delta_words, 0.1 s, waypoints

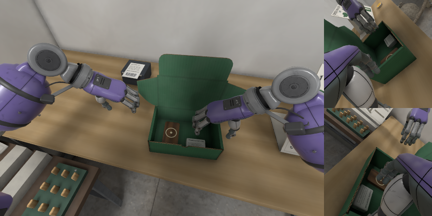R 152 385 233, 0 100 1, -98 -1 19, 76, tips 15 1 124, 21 92 125, 4 92 125, -12 93 121. L -132 367 315, 8 97 23, -99 5 10, 68, tips 15 -5 124, 21 -88 125, 4 -88 125, -13 -89 121. Base. Camera 506, 0 76 65, 100 0 0

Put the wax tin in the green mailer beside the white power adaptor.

R right 46 up 11 near 16 cw 5 open 1t500499500i500500500m500500500r500500500 L right 1 open 1t500500500i500500500m500499500 B500500500
